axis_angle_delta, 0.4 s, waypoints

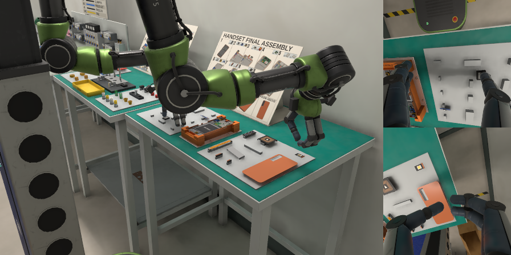R 483 -337 93, 0 0 -100, -26 -97 0, 10, tips 0 -14 129, 12 13 131, -12 13 131. L 385 132 36, -3 -15 -99, 18 97 -15, 126, tips 0 75 146, 12 -74 147, -12 -74 147. Base. Camera -229 -817 527, 54 73 -43, 80 -60 -2

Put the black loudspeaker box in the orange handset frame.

right position: 0.1 0.0 0.0; rotation: -0.13 0.03 0.99 0.6; gripper: 1.0; thumb: 0.0 0.0 0.0; index: 0.0 -0.1 0.0; middle: 0.0 -0.1 0.0
left position: 0.2 1.3 1.8; rotation: -0.87 0.47 -0.16 0.1; thumb: 0.0 0.1 0.0; index: 0.0 0.0 0.0; middle: 0.0 0.0 0.0
base: 0.0 0.0 0.0
